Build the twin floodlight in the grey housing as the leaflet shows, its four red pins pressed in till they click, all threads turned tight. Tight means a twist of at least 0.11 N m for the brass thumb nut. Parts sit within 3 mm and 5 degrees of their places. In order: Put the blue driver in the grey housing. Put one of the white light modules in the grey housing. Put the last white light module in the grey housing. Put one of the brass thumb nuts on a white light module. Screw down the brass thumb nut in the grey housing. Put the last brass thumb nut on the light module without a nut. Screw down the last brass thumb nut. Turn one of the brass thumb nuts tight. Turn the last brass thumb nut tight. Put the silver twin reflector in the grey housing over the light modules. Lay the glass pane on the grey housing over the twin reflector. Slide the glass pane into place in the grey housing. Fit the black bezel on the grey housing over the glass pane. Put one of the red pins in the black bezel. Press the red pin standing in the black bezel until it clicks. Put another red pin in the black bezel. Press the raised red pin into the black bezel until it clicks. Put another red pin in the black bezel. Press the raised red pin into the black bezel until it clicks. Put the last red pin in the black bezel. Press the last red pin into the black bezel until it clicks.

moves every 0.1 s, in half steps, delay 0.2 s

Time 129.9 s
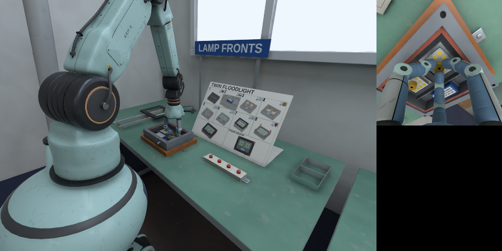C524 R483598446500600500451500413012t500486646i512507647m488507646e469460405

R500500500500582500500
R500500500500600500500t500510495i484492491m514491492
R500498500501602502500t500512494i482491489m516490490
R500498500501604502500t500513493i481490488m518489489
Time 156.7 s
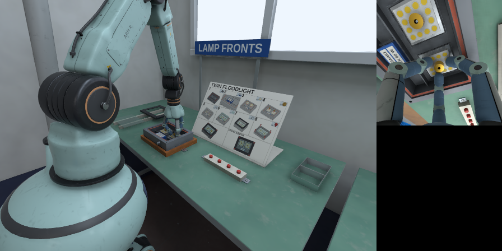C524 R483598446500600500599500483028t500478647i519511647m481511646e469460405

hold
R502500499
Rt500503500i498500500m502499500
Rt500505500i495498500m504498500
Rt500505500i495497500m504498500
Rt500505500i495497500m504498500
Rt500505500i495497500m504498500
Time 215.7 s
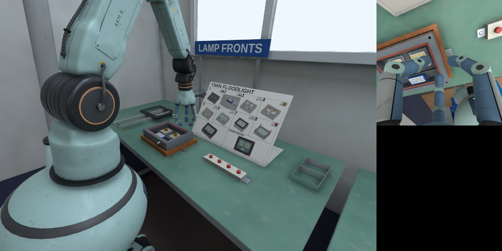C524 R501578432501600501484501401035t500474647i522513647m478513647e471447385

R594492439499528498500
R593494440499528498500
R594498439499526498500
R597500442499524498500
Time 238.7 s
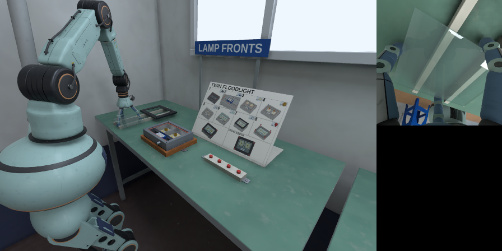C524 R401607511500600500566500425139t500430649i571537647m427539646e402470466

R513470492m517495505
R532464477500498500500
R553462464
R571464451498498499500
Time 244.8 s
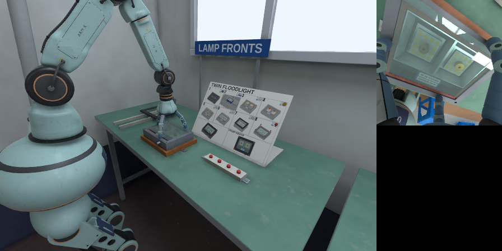C524 R473594451500600500567500425142t500412643i576544643m424544644e438455428

R485504495
R488504493
R491504495i499499501m501498501
R495504496t500502500
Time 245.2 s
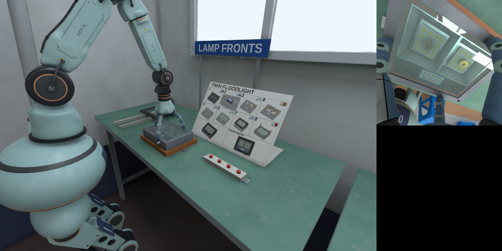C524 R470594450500600500566500425142t500413644i576544643m425545644e437454428

R496504499
Rm500497500
hold
R498502499i499500500
R498494499m501498501
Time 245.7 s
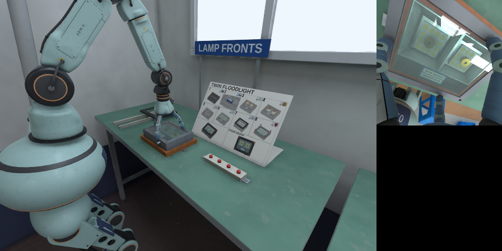C524 R470594449500600500566500425142t500413644i576544644m425544644e437454428

R500482500
R511462504m501500500
R519448507t500499500m500501500
R513446505
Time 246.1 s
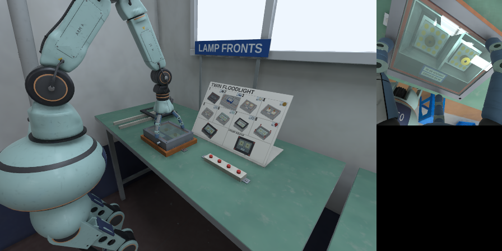C524 R469593449500600500566500425142t500414644i575543644m425542644e436453427

R506452502
R500466500m500501500
R500478500
hold
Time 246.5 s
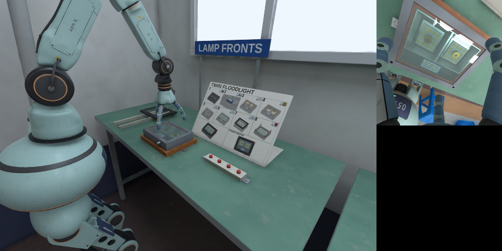C524 R472581450501600500567500425142t500413644i575543644m425543644e429447422

hold
hold
hold
Rt500501501i499499501m501499501
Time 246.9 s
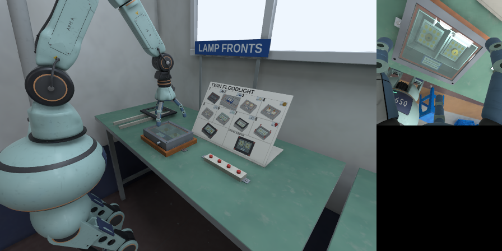C524 R472579450501600500567500425142t500413644i575543644m425544644e428446421

Rt500503502i498498502m503498502
Rt500504502i497498502m504498502
Rt500504502i497498502m503498502
Rm502499501
Rt500501500
hold
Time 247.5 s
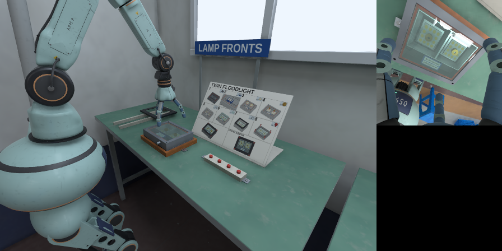C524 R472579450500600500567500425142t500417647i572541646m428542646e428446421

hold
R496498511t500512500i489494500m511494500
R491498524500498500500
R485500548500496500500t500511500i491495500m510494500
R480502567500496500500t500507500i491495500m509494500
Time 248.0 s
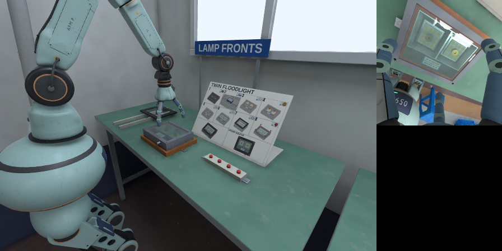C524 R472578452501600500567500426134t500425647i565537647m435538647e428447422

R476504585500494500500t500506500i490494500m510494500
R471504596502494501500t500505500i491495500m510494500
R469506602502494501500t500505500i491495500m510494500
R469508604t500507500i492495500m504498500
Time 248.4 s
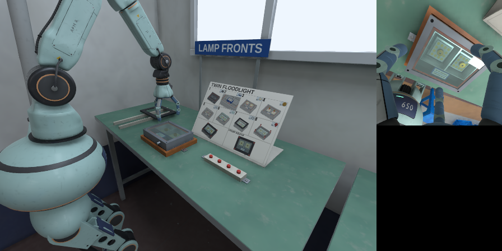C524 R467579467501600499570499428108t500435647i553531647m447530647e427450430

R468510601499496502500t500508500i496498500m504498500
R468512601t500509500i496498500m503498500
R470514600502500501500t500498500i498499500m502499500
R470514600t500501500i492495499m507496499
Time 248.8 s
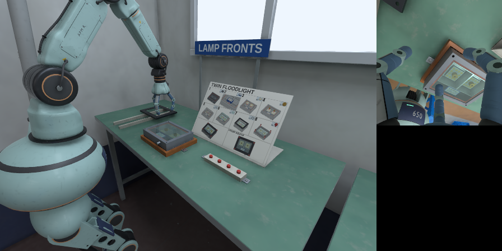C524 R461581489500600499572499430092t500444647i545526647m454527647e426456442

R470516600t500502500i499499500m501499500
R470518600502502501500t500505500
R470520600502504501500t500504499i503502500
R470522600502504501500i496498500m504498500
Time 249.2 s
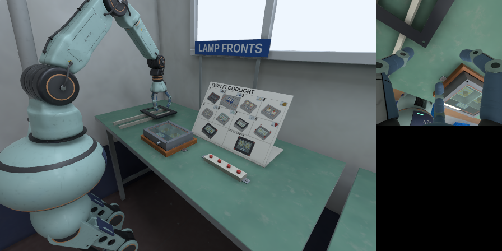C524 R454584511500600499572499430084t500446647i541524647m458524646e425466455

R471524596502504501500i501501500m500501500
R472526590502506501500m499501500
R477526575
R483526558503504499500
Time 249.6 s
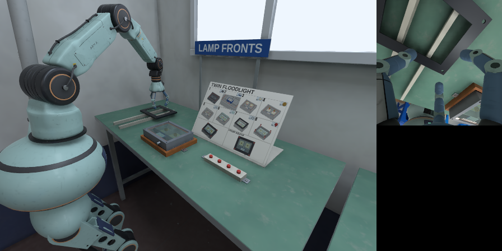C524 R448589533500600499569500428082t500450646i542524647m458524647e422480467

R489522536
R493518519
R497510508
hold
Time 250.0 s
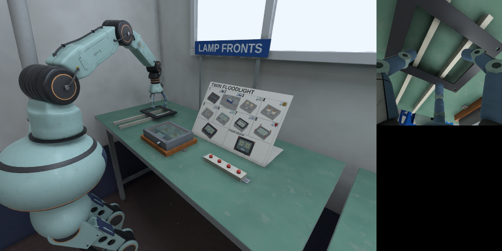C524 R445594543500600499567500426084t500450646i543525647m457525647e421487472

hold
hold
hold
R504512499500502500500
R506524500
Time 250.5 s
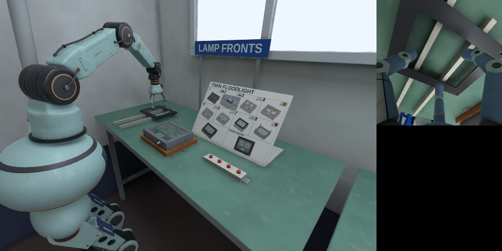C524 R445595544500600500567500426084t500450646i543525647m457525647e420489473

R506534500
R504534501
R502526501
R501518498
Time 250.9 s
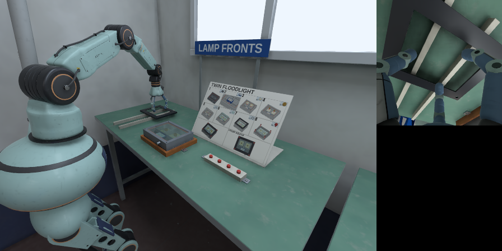C524 R446601544500600500566500425084t500450646i543525647m457525647e421493475

R500510500
hold
hold
hold
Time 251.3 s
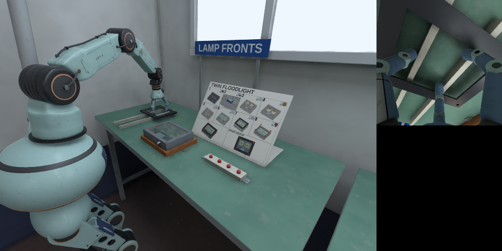C524 R446604544500600500566500425084t500450646i543525647m457525647e422495475

Rt500488501i510506500m489506500
Rt500481501i516509500m483509500
Rt500484500i516509499
Ri516507498m487506499
Rt500494499i518507498m485506498
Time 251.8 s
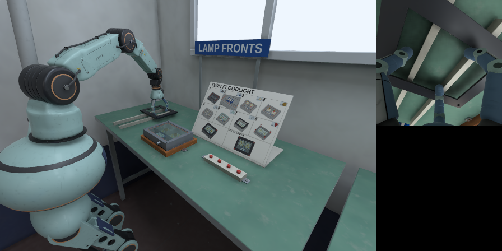C524 R446604544500600500566500425100t500439647i547529647m452529647e422494475

Rt500493498i520508497m483507497
Rt500491498i522509496m481507496
Rt500490498i524509495m478507496
Rt500489498i526510494m476508495
Rt500487497i528510493m474508494
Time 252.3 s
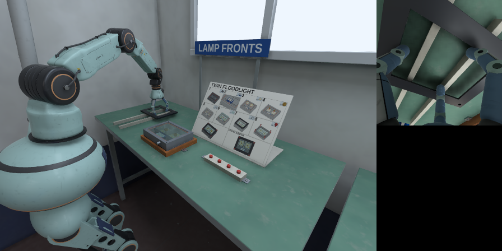C524 R446604544501600500566499425103t500437647i549531649m452531648e422494475

Rt500485497i530511492m472509493
Rt500483497i532512491m469510492
Rt500481496i533512489m467510491
Ri535513488m465511490
Rt500482495i537514486m464512488
Ri539515486m462514487
Rt500482495i541515485m460515486
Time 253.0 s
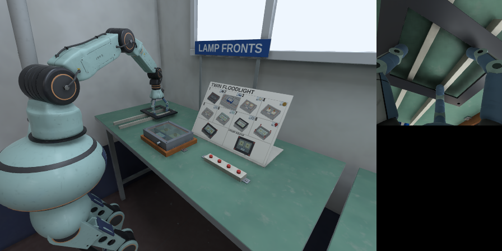C524 R446603544501600499566499425105t500434647i549531648m451530649e421494475

R500504500501500503500i542516483m458515484
Rt500481495i544517482m456516483
Ri546517481m455517482
Ri547518479m453518480
Rt500480494i549518478m451519478
Rm450519478
Ri550518478
Rt500479494
Rm450518477
Ri550517478
hold
hold
Rm449518478
Rt500478494i551516478m449517478
hold
Rt500478493
Ri551516477m449517477
hold
hold
Ri552516477
hold
Ri552516477m448517477
Rt500479494
Ri552515477
hold
Rt500480494
Rm448517477
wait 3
Rt500481495m448516477
hold
Ri552515477
hold
Ri553514477
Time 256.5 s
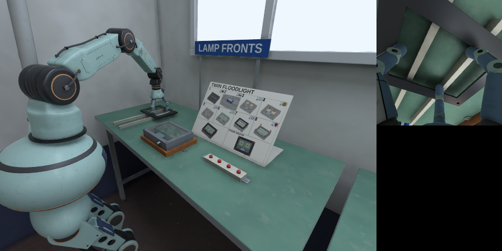C524 R446603544501600499566499425105t500433646i549529648m451529648e422494475

Rt500482495
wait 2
Rm447516477
Rt500483496
R497500501
R497494501
R501486498
R503476492t500485496
R507466475500498500500i552516477
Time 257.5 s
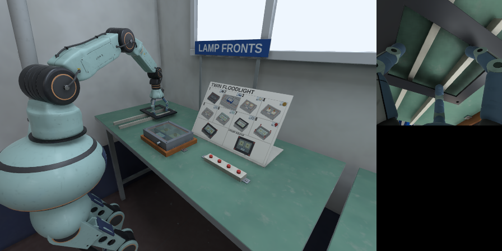C524 R446602544500600499566500425106t500431647i550528648m451528648e422493475

R516464450500496500500
R522464427500496500500
R528468410500494500500t500486496i552517477
R529470404500494500500
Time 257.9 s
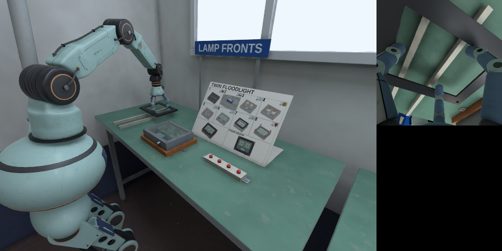C524 R449595534500600500568500427106t500431647i550528648m451528648e423482468

R530472400499496502500
R530476400497496501500i551517477
R530480400
R531482398
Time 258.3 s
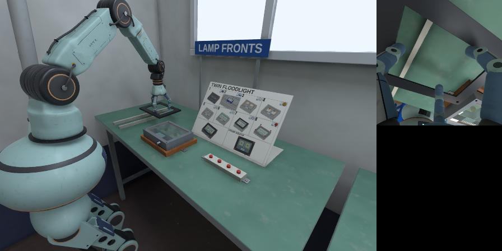C524 R455589513500600500571501430106t500431647i550528648m451528648e426467456

R531484398
R531486398
R531488398i551518477
R530490400498502499500t500487496
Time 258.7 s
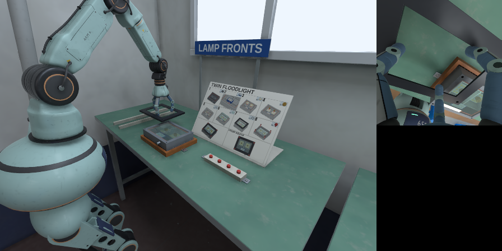C524 R461586490499600500571501430106t500431646i550528648m451528648e429458443

R530494400498504499500
R530496400498506499500
R530500400498506499500t500487497
R528504412498506499500
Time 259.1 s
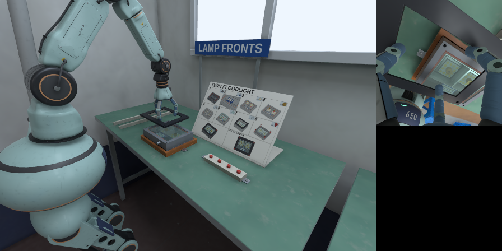C524 R467585469500600500569500428106t500431646i550528648m451528648e430452432

R522510429
R515512448498504499500t500488497
R509514469
R505512485
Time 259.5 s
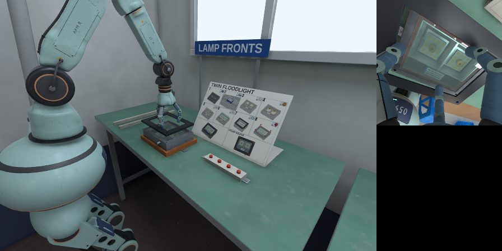C524 R472586453500600500567500426106t500431647i550528648m451528648e433451426

Ri551519477
hold
Rm448517477
hold
hold
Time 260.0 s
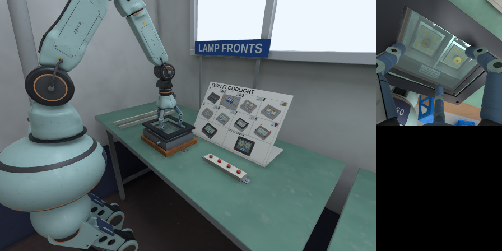C524 R473588450500600499567500425106t500431647i550528648m451528648e435451426

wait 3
R501504498500502500500i550519477
R501512498
R501516498502502501500i550519478
R501516498
R503514499
